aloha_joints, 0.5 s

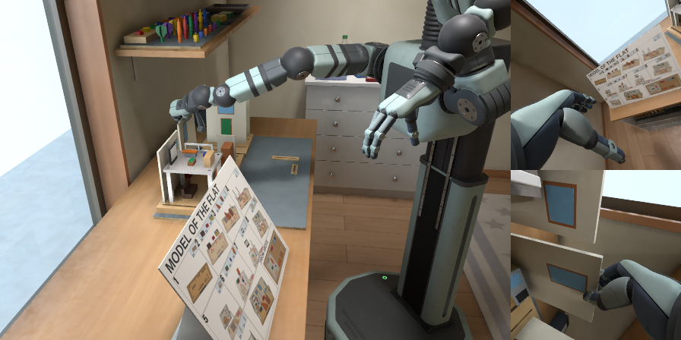R joints 99 -12 -39 50 25 -36 3, 654 -435 967, -32 -70 -64, 89 -46 6, 2, tips 13 31 104, 20 45 105, 5 46 105, -8 36 47. L joints 157 -15 -66 114 -64 -20 -7, 434 358 1160, 0 0 -100, -100 0 0, 81, tips 13 10 103, 18 -89 104, 3 -89 105, -11 -90 102. Torso joints 726. Base. Camera 882 907 1458, -30 -84 -46, -94 34 -1
[2.733, -0.264, -1.153, 1.989, -1.122, -0.346, -0.128, 1.00, 0.013, 0.010, 0.103, 0.018, -0.089, 0.104, 0.003, -0.089, 0.105, -0.011, -0.090, 0.102, 1.735, -0.205, -0.679, 0.869, 0.435, -0.625, 0.046, 0.02, 0.013, 0.031, 0.104, 0.020, 0.045, 0.105, 0.005, 0.046, 0.105, -0.008, 0.036, 0.047, 0.726, 0.000, 0.000, 0.000]

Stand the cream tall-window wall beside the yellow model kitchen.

[2.733, -0.263, -1.153, 1.989, -1.122, -0.346, -0.128, 1.00, 0.013, 0.010, 0.103, 0.018, -0.089, 0.104, 0.003, -0.089, 0.105, -0.011, -0.090, 0.102, 1.722, -0.208, -0.680, 0.839, 0.440, -0.647, 0.052, 0.00, 0.014, 0.042, 0.101, 0.019, 0.038, 0.102, 0.005, 0.041, 0.102, -0.008, 0.036, 0.047, 0.726, 0.000, 0.000, 0.000]
